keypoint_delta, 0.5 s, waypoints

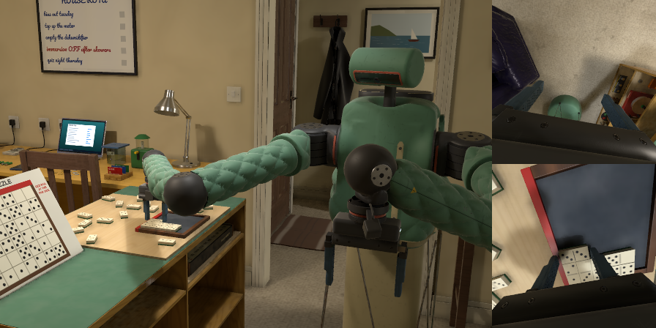R -321 611 1790, 0 100 0, 94 0 -34, 60. L 214 410 855, 0 100 0, -93 0 36, 110. Base. Camera 652, 0 22 98, 100 -1 0

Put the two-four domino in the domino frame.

R444473484522500500476500500 L500500500500500500500500500 B500500500
